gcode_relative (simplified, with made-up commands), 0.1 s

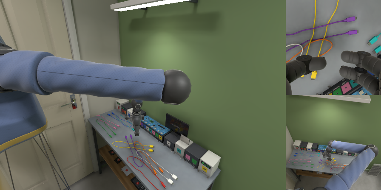R 666 -281 119, 11 11 -99, 70 70 15, 24, tips 0 -24 159, 15 22 160, -15 22 160. Base. Camera 37 -882 814, 69 60 -41, 66 -75 1

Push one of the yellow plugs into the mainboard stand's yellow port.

G91 G1 X1.1 Y-11.9 Z-3.5 A0.0 B0.1 C-1.4 S24.1
